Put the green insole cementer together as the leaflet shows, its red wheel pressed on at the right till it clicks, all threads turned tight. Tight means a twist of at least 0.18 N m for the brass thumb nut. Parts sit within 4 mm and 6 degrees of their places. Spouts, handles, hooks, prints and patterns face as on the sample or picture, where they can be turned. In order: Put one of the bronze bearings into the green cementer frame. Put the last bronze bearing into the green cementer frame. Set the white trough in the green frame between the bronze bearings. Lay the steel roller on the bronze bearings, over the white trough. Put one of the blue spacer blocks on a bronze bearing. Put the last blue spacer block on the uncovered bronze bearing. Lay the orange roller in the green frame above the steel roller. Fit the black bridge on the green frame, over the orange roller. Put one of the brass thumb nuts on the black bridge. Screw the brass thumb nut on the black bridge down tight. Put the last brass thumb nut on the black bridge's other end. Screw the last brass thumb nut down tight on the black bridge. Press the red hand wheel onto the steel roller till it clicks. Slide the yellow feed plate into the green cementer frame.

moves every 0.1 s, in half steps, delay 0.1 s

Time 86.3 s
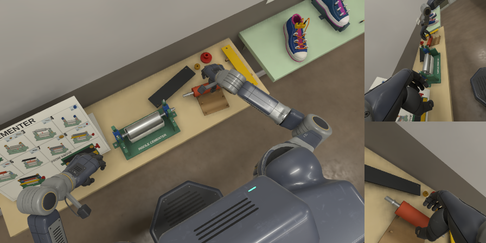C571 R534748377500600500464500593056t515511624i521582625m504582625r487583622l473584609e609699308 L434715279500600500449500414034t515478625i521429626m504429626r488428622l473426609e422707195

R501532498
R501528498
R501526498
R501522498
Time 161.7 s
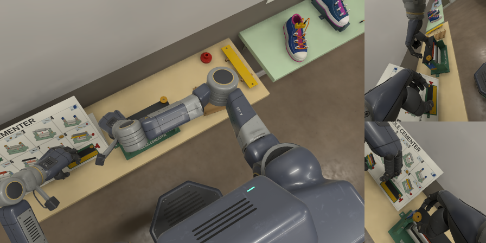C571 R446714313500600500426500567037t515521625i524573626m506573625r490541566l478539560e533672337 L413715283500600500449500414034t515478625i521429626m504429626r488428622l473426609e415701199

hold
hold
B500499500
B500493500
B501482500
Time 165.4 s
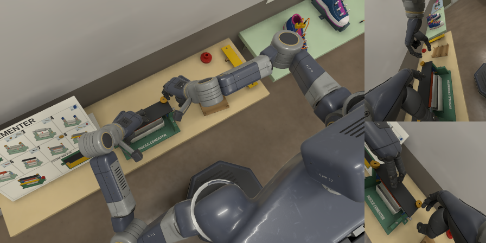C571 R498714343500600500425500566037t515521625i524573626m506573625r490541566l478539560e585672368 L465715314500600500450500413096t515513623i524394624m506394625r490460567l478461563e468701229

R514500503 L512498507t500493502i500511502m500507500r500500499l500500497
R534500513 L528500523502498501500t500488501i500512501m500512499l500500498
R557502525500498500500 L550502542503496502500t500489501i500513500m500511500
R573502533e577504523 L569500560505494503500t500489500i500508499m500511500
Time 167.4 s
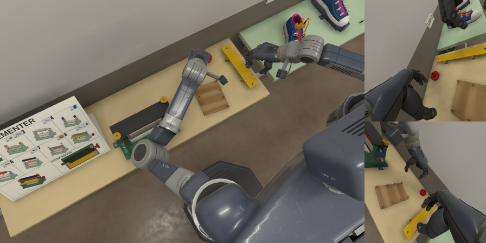C571 R580718381499600500419499559037t515521625i524573626m506573625r490541566l478539560e677671339 L525734391492599514468511406069t515495625i524412625m506411625r490460566l479461560e483699295

R539500516 L537542585508494502500
R519500506 L533544579506494501500e562474561
L524546562503494502500
R498498496 L509544533503496502500
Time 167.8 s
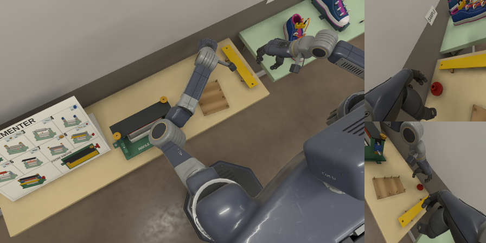C571 R588719385499600500419499559037t515521625i524573626m506573625r490541566l478539560e680671335 L534744410490598517471513405069t515495625i524412625m506411625r490460566l479461560e497694308

L500534509
L494516499
hold
hold
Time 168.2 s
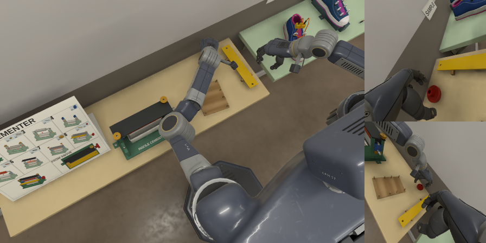C571 R588718384500600500419500559037t515521625i524573626m506573625r490541566l478539560e679671335 L535750413489598518472514405069t515495625i524412625m506411625r490460566l479461560e500695308

hold
hold
hold
hold
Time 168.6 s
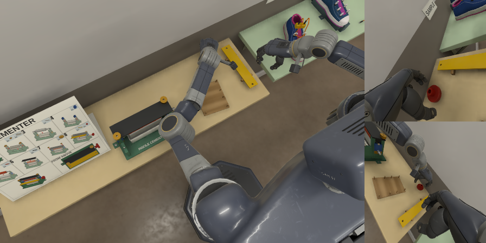C571 R588719384500600500419500559037t515521625i524573626m506573625r490541566l478539560e679671335 L535750413489598518472514405069t515495625i524412625m506411625r490460566l479461560e500695308

hold
hold
R496498495 L498498496
hold
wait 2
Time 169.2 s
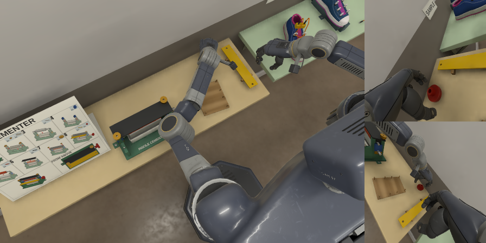C571 R587719384500600500419500559037t515521625i524573626m506573625r490541566l478539560e679671335 L535750413489598518472514405069t515495625i524412625m506411625r490460566l479461560e499695308

L495514497
L491530500
L492532502
L495526504
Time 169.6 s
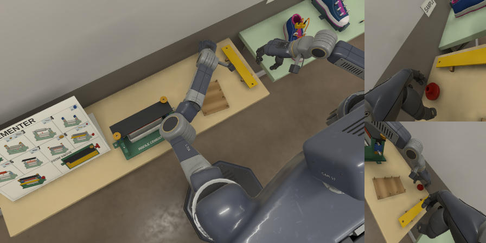C571 R587718384500600500419500559037t515521625i524573626m506573625r490541566l478539560e679671335 L533755414489598518472514405069t515495625i524412625m506411625r490460566l479461560e501696308

L497514501
hold
L500498496501500498500
Lt500497500i500505500m500504500
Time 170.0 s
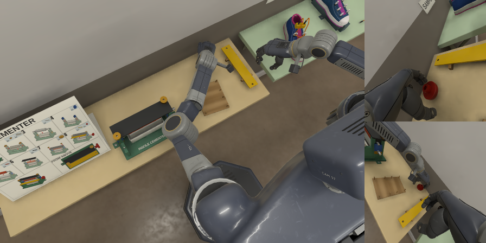C571 R587718384500600500419500559037t515521625i524573626m506573625r490541566l478539560e679671335 L533757414490598518472514405069t515495625i524412625m506411625r490460566l479461560e502696308

Lt500489500i500512500m500512500
L499498497t500489500i500512500m500512500
Lt500490500i500511500m500511500
Lt500492500i500505500m500505500
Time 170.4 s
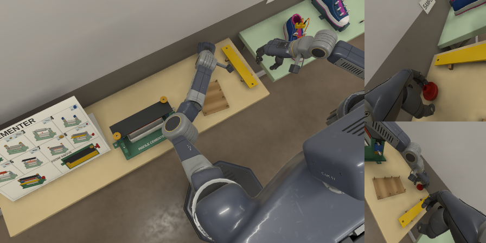C571 R587718384500600500419500559037t515521625i524573626m506573625r490541566l478539560e679671335 L533757414490598518472515405048t515485625i524423625m506423625r490460566l479461560e502696308

Lt500497500i500503500m500504500
Lt500497500
Lt500497499i500503499m500503499l500500499
Lt500497500i500503500m500503500
Lt500495500i500504500m500505500
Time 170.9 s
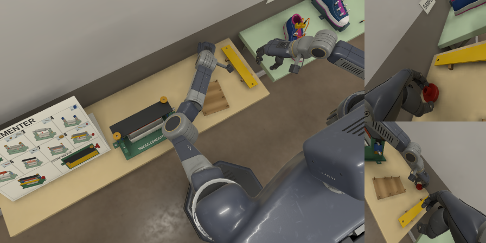C571 R587718384500600500419500559037t515521625i524573626m506573625r490541566l478539560e679671335 L533757414490598518472515405037t515479625i524428625m506428625r490460566l479461560e502696308

Li500504500
Lt500495500i500504500m500505500l500500501
Lt500495500i500504500m501500500
Lt500494500i500499500
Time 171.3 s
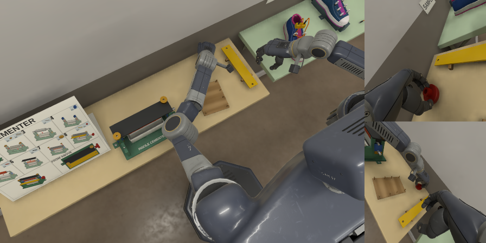C571 R587718384500600500419500559037t515521625i524573626m506573625r490541566l478539560e679671335 L533757414490598518472515405027t515475625i524432625m506433626r490460566l478461560e502696308

Lt500494500m500499500
Lt500498500i499501500m500501500
Lt501493498i499505499m500504499r500500499l501500499
Lt501492497i499506499m500505498r500500497l501500497
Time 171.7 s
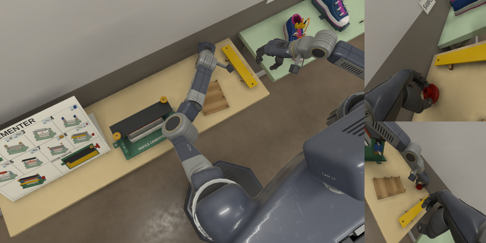C571 R587718384500600500419500559037t515521625i524573626m506573625r490541566l478539560e679671335 L533757414490598518472514405025t515472625i524432625m506432626r490460566l479461560e502696309

Lt501490497i500506499m500505498
Lt501490497m500505499r500500497l500500497
Lt501489498i499506499m500505499r500500497l500500498
Lt501492498i499505499m500505499l500500498
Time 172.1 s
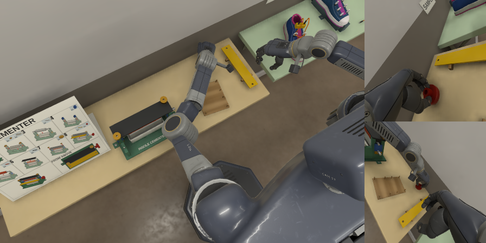C571 R587719384500600500419500559037t515521625i524573626m506573625r490541566l478539560e679671335 L533757414490598518472514405018t515467623i524434625m506434625r490460562l479461556e502696309

Lt501492498i499506498r500499498l500499498
R498498496t500496500i500504500m500504500 L498498496t501490497i499507498m500506498r500499498l500499498
R492496498494500506500t500488500i500512500m500512500 L499486497t501489496i499508498m499507497r500499498l500499498
R485492498488502514500t500484500i500516500m500516500 L499470495503502499500t502487496r500499498l500499498
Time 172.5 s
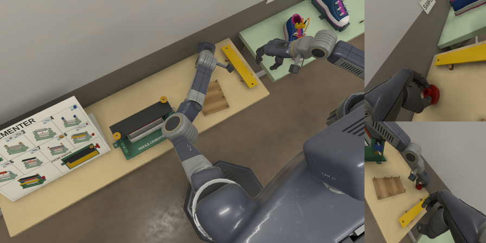C571 R587718384498600498419499559046t515517625i524577626m506578625r490541566l478539560e679672335 L533756414490598518472514405016t515467623i524436625m506436625r490459559l478460554e502696308

R481490496483502518500 L498452487507504495500
R480490495482502520500 L495446476509504492500t502486496i498508498r499499498l500499498
R475488495480504523500 L494450467514508487500
R472488496479504525500e490526501 L494456462518510485500e453526450
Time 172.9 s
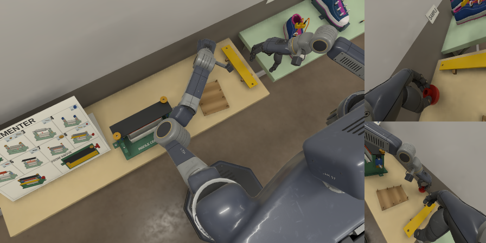C571 R581716383482597484421495561070t515504625i524589626m506589625r490541566l478539560e678677335 L533745410497597526470523408016t515466624i524436625m505436624r490458557l478458551e493700302

R472488496478504527500e488528500 L495460460519510483500r500499499e456526447
R471490498477506528500e487534499 L495462460519510483500
R471490498476506526500e484538500 L495462460519510483500
R472490496476504526500e482538499 L495462460519512483500
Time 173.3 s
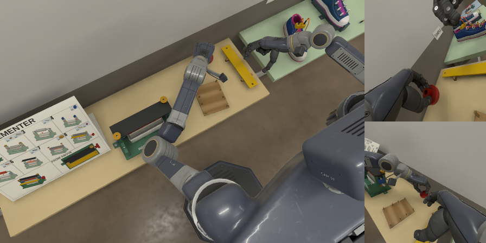C571 R574714383462587469425491565070t515504625i524589626m506589625r490541566l478539560e675684335 L532737402511591539467541415016t515466624i523435625m505436624r490457556l478458551e485706289

R473490494478504527500 L494462462519512483500
R472490496478504527500 L492462461519510483500
R471490495476504526500 L495462460519510483500
R472492496476504526500 L494462462519510483500
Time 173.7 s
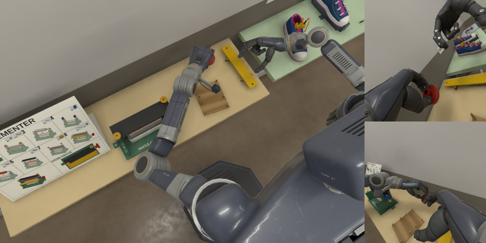C571 R567711382445571456429488569070t515504625i524589626m506589625r490541566l478539560e670693334 L531728395526582551467557425016t515466624i523435625m505436624r490457556l478458551e479708278

R472492496478504527500 L494464462517510482500
R471492495477506528500e474536492 L494464462517510482500
R471492495475506527500e475534491 L495462460519512483500t501486495
R472492493476504526500 L497460461521512484500
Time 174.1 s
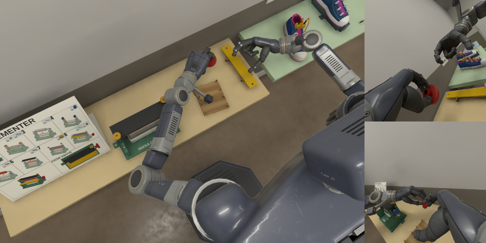C571 R560709381430548447434487574070t515504625i524589626m506589625r490541566l478539560e665701332 L530720387540570559470571436016t515466624i523436625m505436624r490457556l478458551e478712267

R472492493478504527500 L496462463519510483500
R471492495478504527500 L496464463519510483500
R469492494476504526500 L494464462521512484500
R468492491476506526500 L494462462521512484500e531520478
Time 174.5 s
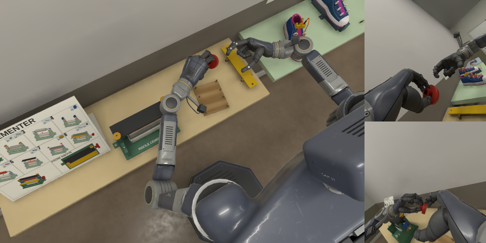C571 R553706380421523442439488578070t515504625i524589626m506589625r490541566l478539560e657710328 L530711379553555565475583451016t514466623i523436625m505436624r490457556l478458551e489721259

R470494492476506526500 L496464463519510483500
R470494492478504527500 L496466463519510483500
R473494494480504523500e468524487 L495468468517510487500
R480494495485504519500 L497472473513508489500
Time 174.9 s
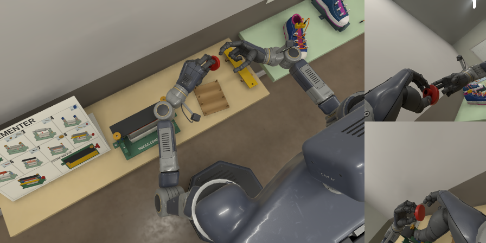C571 R547704379417497444444490582070t515504625i524589626m506589625r490541566l478539560e649717324 L529702372563538567482592465016t514466623i523436625m505436624r490457556l478458551e495724256

R482494495487502515500 L497478477511506488500
R485496494488502514500 L497482480510506490500
R491498495493502508500 L500488488
R497498498
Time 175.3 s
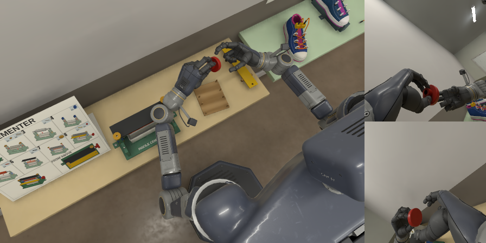C571 R544703378417484446446492584070t515504625i524589626m506589625r490541566l478539560e644721321 L529698368568529567487595472016t514466623i523436625m505436624r490457556l478458551e498725255

hold
hold
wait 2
R500498496 Lt500487495m501506498
hold
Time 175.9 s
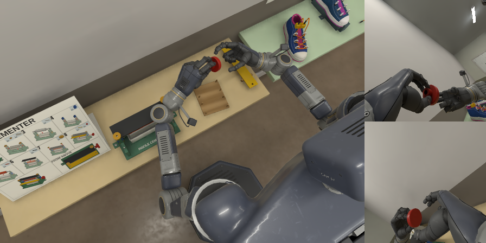C571 R543703379417484446447492584070t515504625i524589626m506589625r490541566l478539560e644721321 L529698368568529567487595472016t514466623i523436625m505436624r490457556l478458551e498725255

hold
hold
Lt503486496
L502500497
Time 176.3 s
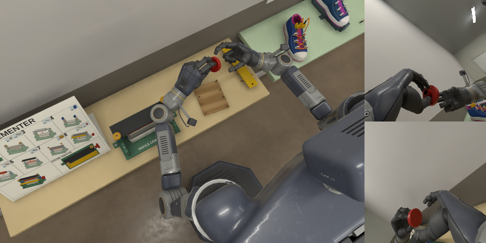C571 R543703378417484446447492584070t515504625i524589626m506589625r490541566l478539560e644721321 L529698368568529567487595472016t513467623i523436625m506436625r490457556l478458551e498725255

hold
hold
hold
R488494493503494499500
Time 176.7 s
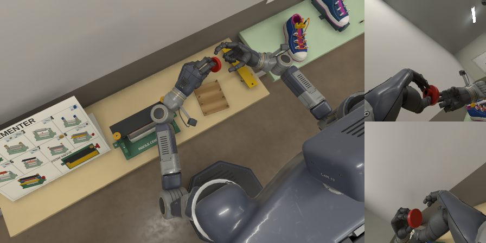C571 R543703378417484446447492584070t515504625i524589626m506589625r490541566l478539560e644721321 L529698368568529567487595472016t514467623i523436625m506436624r490457556l478458551e498725255

R476488486504490500500
R470488480506490501500
R468490479504492500500
R471492481503496499500
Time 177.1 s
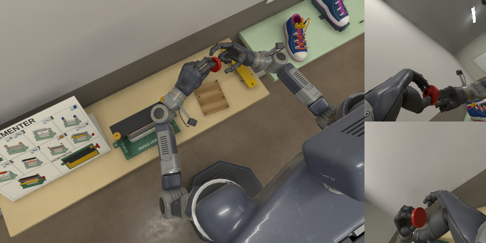C571 R538701375421486440441489580070t515504625i524589626m506589625r490541566l478539560e643720325 L529698368568529567487595472016t514467623i523436625m506436624r490457556l478458551e498725255

R478494483
R488496489e501498503
hold
hold
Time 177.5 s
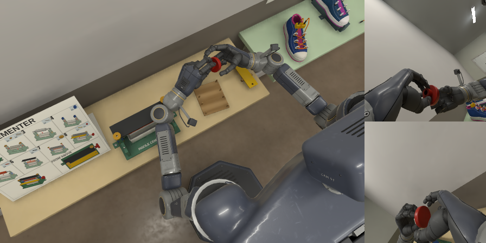C571 R534700373422487439440489579070t515504625i524589626m506589625r490541566l478539560e642720327 L529698368568529567487595472016t514467623i523436625m506436624r490457556l478458551e498725255

Rt500503500i500496500m500496500
Rt500504500m500495500
R500498496t500504500i500496500m500495500
Rt500504500i500495500m500495500 Lt504486496
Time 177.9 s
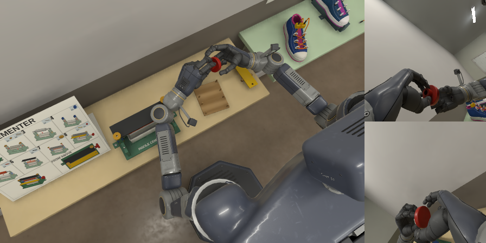C571 R534700373422487439440489579063t515507625i524585626m506585625r490541566l478539560e642720327 L529698368568529567487595472016t514467623i523436625m506436624r490457556l478458551e498725255

Rt500504500i500495500m500495500
Ri500495500m500495500
Rt500504500i500495500m501495500
Rt500504500i500495500m501495500
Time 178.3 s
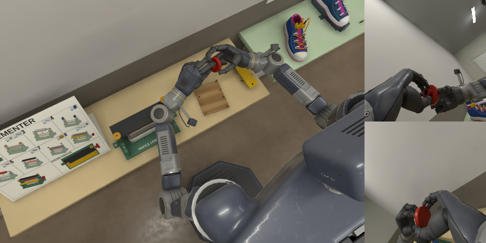C571 R534700373422487439440489579054t515511625i524580626m506580625r490541566l478539560e642720327 L529698368568529567487595472016t515467624i523436625m506436624r490457556l478458551e498725255

Rt500504500i500495500m500495500
Rt500499500i500499500m500499500
Rt501516498i499493499m500493498r500500499l501500499
Rt502532493i498485497m499486495r500500497l501500497
Rt504544487i498479495m499480493
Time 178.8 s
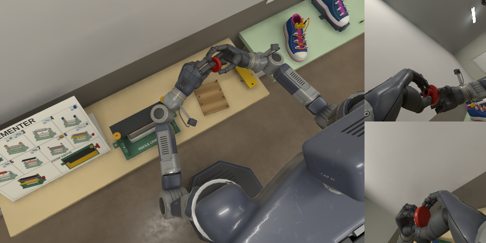C571 R534700373422487439440489579049t515513625i524576625m506576625r490541565l479539559e642720327 L529698368568529567487595472016t515467624i523436625m506436624r490457556l478458551e498725255

Rt504542487r500500497l501500497
Rt504543486i498477494m500478493r500500497l501501497
Lt501486495
Rr500500497l500500498
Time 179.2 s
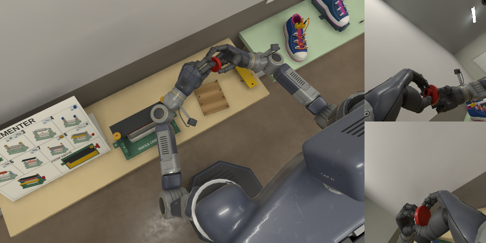C571 R534700373422487439440489579046t515515624i524576625m506576625r490540561l479539555e642720326 L529698368568529567487595472016t515467624i523436625m506436624r490457556l478458551e498725255

Rl500500498
Rr500501497l500500498
hold
R503500499r500501498l500501498
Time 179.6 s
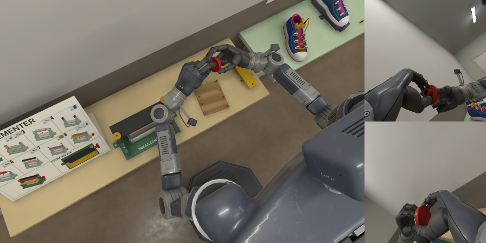C571 R534700373422487439440489579046t515515624i525576625m506576625r490541558l479540553e642720326 L529698368568529567487595472016t515467624i523436625m506436624r490457556l478458551e498725255

hold
hold
R500498500r499501499l500501499
hold
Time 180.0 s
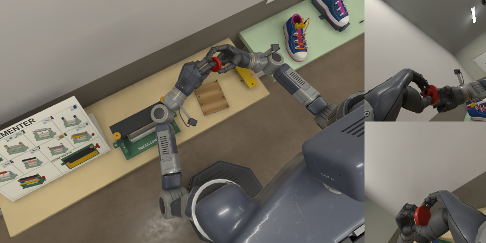C571 R534700373422487439440489579046t515515624i525576625m506576625r490541557l478541551e642720326 L529698368568529567487595472016t515467624i523436625m506436624r490457556l478458551e498725255

Lt500493498i500504499m500503499
Lt501500500i500501500m500501500
Lt500502500i500498500m500499500
Lt500502500i499497500m500497500
Lt500503500i500496500m500496500
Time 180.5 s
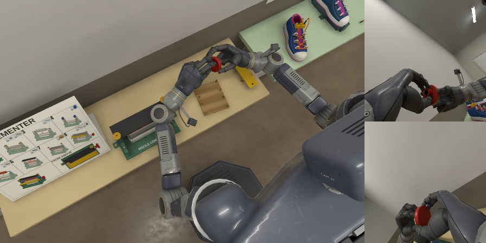C571 R534700373422487439440489579046t515514625i525575625m506576625r490542556l478541551e642720327 L529698368568529567487595472019t515469624i524435626m506435625r490457556l478458551e498725255

Lt500508500i500493500m500492500r500501502l500501501
Lt500508500i500495500m500493500r500502504l500500503
Lm500497500r500501503l500501503
Lt500503500r500503504l501502506
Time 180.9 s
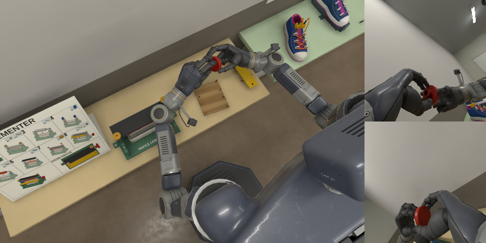C571 R534700373422487439440489579046t515515625i525575625m506576625r490542556l478541551e642720327 L529698368568529567487595472034t515476624i524428625m506427625r490459559l478459553e498725255

Lr500501505
L492496491r500500505l500500503
L479490476l500500502
L467490465497502505500r500500502
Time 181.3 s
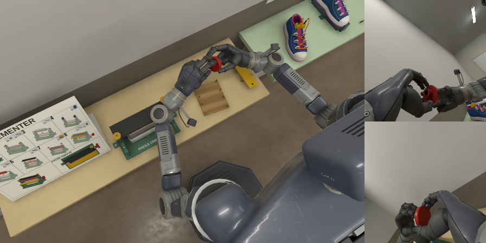C571 R534700373422487439440489579046t515515625i525575625m506576625r490542556l478541551e642720327 L527698367568529567487595472036t515478624i523428625m506428625r490460565l478460558e499726253

L457496462488504516500r500500501e467488481
L452502463482506524500e446480481
L455508465480508528500e442474485
R495508493501502498500 L458510469480508528500e440468489
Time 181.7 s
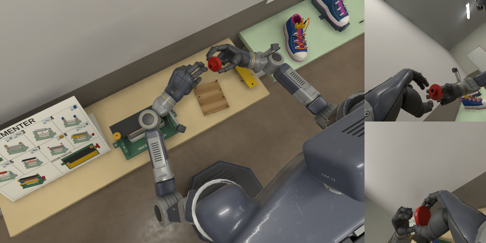C571 R534700373422487439440489579046t515515625i525575625m506576625r490542556l478541551e642720327 L518698359565545561474589463036t515478624i523428625m506428625r490460566l478461559e490722249

R486526485503504495500 L461510471479508529500e439464490
R471548474508504491500 L461510471479506529500e438462492
R457568466511506485500 L461510471480506528500
R450578462512508484500 L460510470480508528500
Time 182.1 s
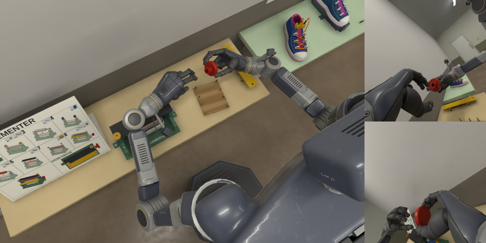C571 R529708369419494441442489581046t515515625i525575625m506576625r490542556l478541551e639722323 L508702352556567549453574452036t515478624i523428625m506428625r490460566l478461559e477714247

R449582460513510485500e475516472 L461510471479508529500
R449584460514510483500 L463510472479508529500
R449582460513510482500 L463512472479508529500
R450582458512508484500 L463512472480506528500
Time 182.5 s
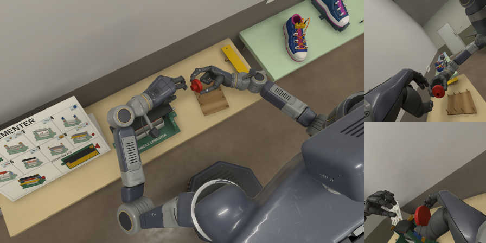C571 R517728361416510447446488584046t515515625i525575625m506576625r490542556l478541551e633726316 L499705346541585533436553445036t515478624i523428625m506428625r490460566l478461559e466704246

R451580461512508484500e465512476 L463512472480506528500e462448499
R459568467511508485500e470508483 L463512472479506529500
R471550474509506489500e477506487 L463512472479508529500
R484530484506504494500e486504492 L467512472480508528500
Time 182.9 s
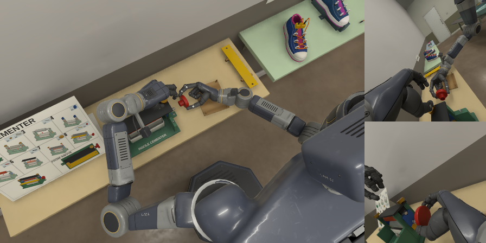C571 R507743354415522453450487585046t515515625i525575625m506576625r490542556l478541551e627728312 L490708340525595519425531441036t515478624i523428625m506428625r490460566l478461559e460695246

R496512495 L470512476482506527500
L473510478484506523500
L479508481486504520500
L486506488490502513500
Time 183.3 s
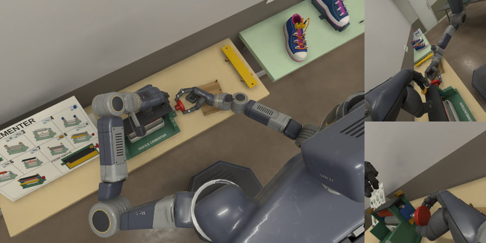C571 R505748353414525455451486586046t515515625i525575625m506576625r490542556l478541551e625728311 L481712333504600503418505443036t515478624i523428625m506428625r490460566l478461559e454685247

L496502495
hold
L503498499
R504498498
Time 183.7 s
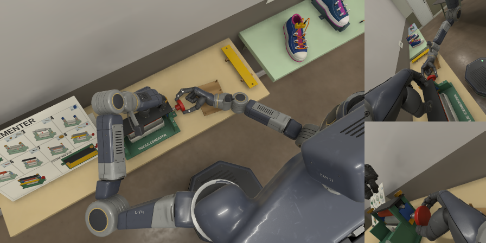C571 R505747353414525455451486586046t515515625i525575625m506576625r490542556l478541551e625728311 L479712332500600500418500443036t515478624i523428625m506428625r490460566l478461559e454684247

hold
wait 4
R504498500 L504500500
hold
hold
